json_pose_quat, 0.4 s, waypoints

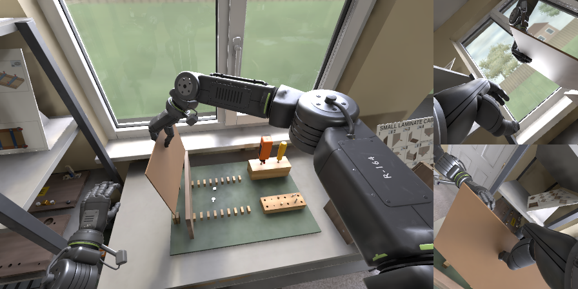R 566 79 1104, 2 1 -100, 3 100 2, 0, tips 13 36 103, 18 45 106, 3 44 106, -12 46 102, -26 45 93. L 460 222 1024, 82 -7 -57, -57 5 -82, 40, tips 13 -12 104, 18 -66 105, 3 -65 105, -11 -66 102, -23 -68 91. Base. Head -9 42. Camera 136 -11 1476, 73 -12 -67, -16 -99 0
{"right": {"position": [0.566, 0.079, 1.104], "rotation": [0.009, 0.015, 1.000, 0.008], "gripper": 0.000, "thumb": [0.013, 0.036, 0.103], "index": [0.018, 0.045, 0.106], "middle": [0.003, 0.044, 0.106], "ring": [-0.012, 0.046, 0.102], "little": [-0.026, 0.045, 0.093]}, "left": {"position": [0.460, 0.222, 1.024], "rotation": [0.311, -0.599, 0.654, -0.341], "gripper": 0.040, "thumb": [0.013, -0.012, 0.104], "index": [0.018, -0.066, 0.105], "middle": [0.003, -0.065, 0.105], "ring": [-0.011, -0.066, 0.102], "little": [-0.023, -0.068, 0.091]}, "base": [0.000, 0.000, 0.000], "head": [-0.158, 0.734]}

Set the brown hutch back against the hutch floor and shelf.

{"right": {"position": [0.451, -0.037, 1.118], "rotation": [0.068, 0.117, 0.986, 0.100], "thumb": [0.022, 0.078, 0.066], "index": [0.015, 0.019, 0.092], "middle": [0.005, 0.026, 0.095], "ring": [-0.011, 0.046, 0.102]}, "left": {"position": [0.460, 0.220, 1.025], "rotation": [0.312, -0.599, 0.654, -0.340], "thumb": [0.012, -0.013, 0.104], "middle": [0.003, -0.066, 0.105], "ring": [-0.011, -0.067, 0.102]}}
